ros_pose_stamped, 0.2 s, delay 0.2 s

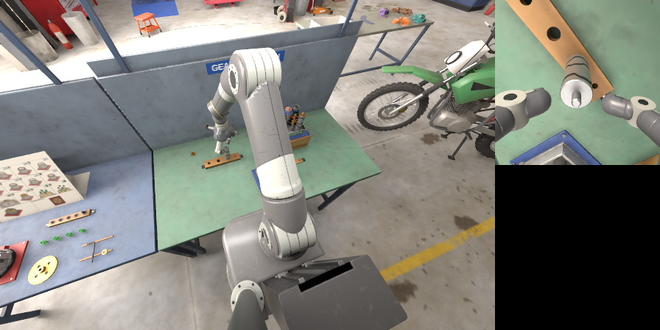R 621 58 130, -1 0 -100, 77 -64 -1, 49, tips 0 -38 160, 30 124 157, 0 34 161, -30 123 159. Base. Head -19 58. Camera 6 134 893, 51 -17 -84, -33 -95 0
pose: {position: {x: 0.6207, y: 0.0576, z: 0.1304}, orientation: {x: -0.906, y: -0.424, z: 0.003, w: 0.003}}
gripper: {position: 0.0485}
thumb: {thumb_x: 0.0000, thumb_y: -0.0380, thumb_z: 0.1605}
index: {index_x: 0.0303, index_y: 0.1243, index_z: 0.1567}
middle: {middle_x: 0.0000, middle_y: 0.0339, middle_z: 0.1608}
ring: {ring_x: -0.0303, ring_y: 0.1230, ring_z: 0.1586}
base: {forward: 0.0000, left: 0.0000, turn_left: 0.000}
head: {pan: -0.332, tilt: 1.005}

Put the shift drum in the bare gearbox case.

pose: {position: {x: 0.6206, y: 0.0570, z: 0.1051}, orientation: {x: -0.906, y: -0.423, z: 0.001, w: 0.002}}
gripper: {position: 0.0369}
thumb: {thumb_x: 0.0000, thumb_y: -0.0336, thumb_z: 0.1578}
index: {index_x: 0.0303, index_y: 0.1241, index_z: 0.1573}
middle: {middle_x: 0.0000, middle_y: 0.0265, middle_z: 0.1602}
ring: {ring_x: -0.0303, ring_y: 0.1247, ring_z: 0.1575}
head: {pan: -0.330, tilt: 1.005}
